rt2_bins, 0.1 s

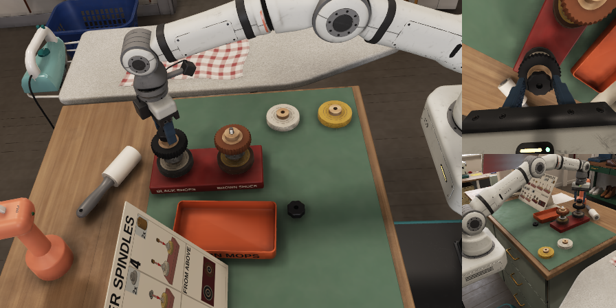R 791 44 171, 0 -1 -100, -58 82 -1, 47. Base. Camera 542 739 903, 10 -64 -76, -99 -3 -10

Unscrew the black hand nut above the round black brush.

0 128 128 128 128 128 127 239 128 128 128
